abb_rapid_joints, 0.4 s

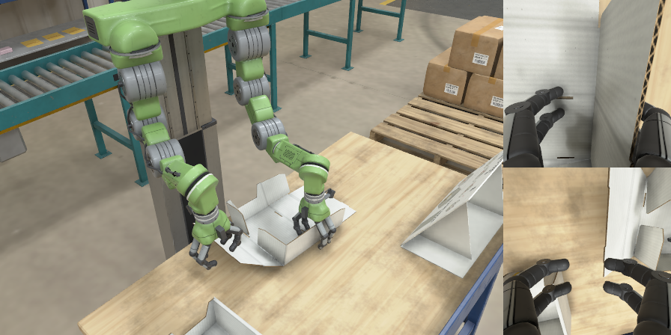R joints 15 -18 82 51 118 160 7, 472 -267 974, 0 14 -99, -2 99 14, 45, tips 19 -30 130, 18 30 131, -18 30 131, -18 -30 131. L joints -17 0 37 68 133 129 -29, 500 69 838, 3 0 -100, 100 1 3, 70, tips 18 43 145, 18 -43 145, -18 -43 145, -18 43 145. Torso joints 741. Base. Camera 1193 -727 1839, -64 52 -57, 66 75 -5
T_ROB_R: MoveAbsJ [14.9,-18.0,81.9,51.2,117.9,160.2,7.2], vmax, fine, tool0;
T_ROB_R: g_MoveTo 44.6;
T_ROB_R: Set_thumb [19.0,-30.4,130.5];
T_ROB_R: Set_index [18.4,30.3,130.7];
T_ROB_R: Set_middle [-18.4,30.2,130.6];
T_ROB_R: Set_ring [-18.4,-30.4,130.8];
T_ROB_L: MoveAbsJ [-17.2,-0.3,36.8,68.3,133.0,129.5,-29.2], vmax, fine, tool0;
T_ROB_L: g_MoveTo 70.2;
T_ROB_L: Set_thumb [18.4,43.1,145.2];
T_ROB_L: Set_index [18.4,-43.1,145.2];
T_ROB_L: Set_middle [-18.4,-43.4,145.3];
T_ROB_L: Set_ring [-18.4,43.0,145.3];
Set_torso [741.3];
Set_base [0.0,0.0,0.0];

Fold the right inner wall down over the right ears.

T_ROB_R: MoveAbsJ [23.0,-23.8,82.9,50.6,129.7,153.2,8.2], vmax, fine, tool0;
T_ROB_R: g_MoveTo 44.9;
T_ROB_R: Set_thumb [19.0,-30.3,130.5];
T_ROB_R: Set_index [18.4,30.9,130.7];
T_ROB_R: Set_middle [-18.4,30.8,130.6];
T_ROB_R: Set_ring [-18.4,-29.7,130.0];
T_ROB_L: MoveAbsJ [-17.5,-0.8,33.6,71.1,134.4,126.3,-26.8], vmax, fine, tool0;
T_ROB_L: g_MoveTo 70.8;
T_ROB_L: Set_thumb [18.4,43.4,145.4];
T_ROB_L: Set_index [18.4,-43.2,147.1];
T_ROB_L: Set_middle [-18.4,-46.4,147.0];
T_ROB_L: Set_ring [-18.4,42.6,145.2];
Set_torso [739.8];
Set_base [-0.2,0.1,0.0];
